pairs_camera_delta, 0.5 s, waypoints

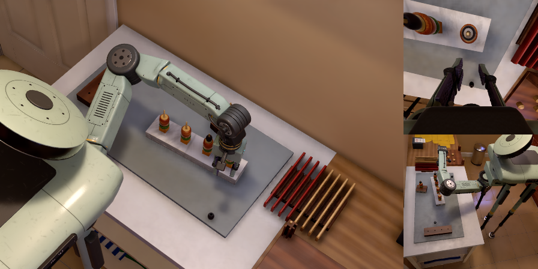R 70 101 1795, -6 56 83, 93 32 -15, 34. Base. Camera 1649, 6 -56 -82

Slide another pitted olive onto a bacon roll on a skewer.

position x=-39 y=+120 z=-18 rotation rx=-0.5 ry=+0.1 rz=-0.1 | base forward=+0 left=+0 turn_left=+0.0
